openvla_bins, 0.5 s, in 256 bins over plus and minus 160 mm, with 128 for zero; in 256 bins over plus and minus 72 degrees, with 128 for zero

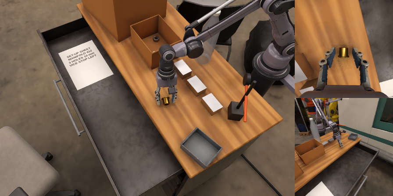R 80 8 1021, 4 72 69, -99 13 -8, 52. Camera 1780, 0 -52 -85

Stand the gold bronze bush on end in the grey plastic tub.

129 130 126 163 124 131 126
